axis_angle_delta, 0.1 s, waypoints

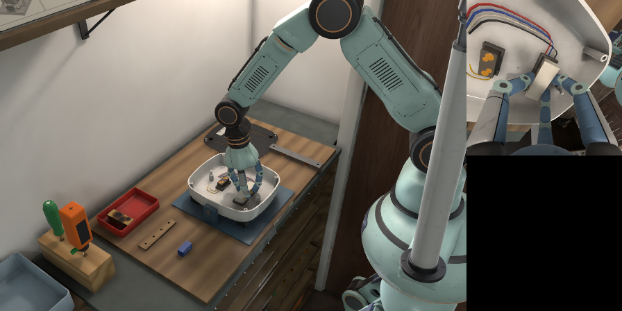R 392 143 77, -20 0 -98, -98 3 20, 27, tips 0 -26 150, 16 11 150, -15 12 150. Base. Camera -89 901 892, 45 -65 -61, -82 -57 0

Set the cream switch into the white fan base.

position: 0.4 0.0 0.0; rotation: 0.51 -0.82 0.27 1.7; gripper: 1.3; thumb: 0.0 1.2 -0.4; index: -0.5 -0.6 -0.3; middle: 0.5 -0.8 -0.3
base: 0.0 0.0 0.0
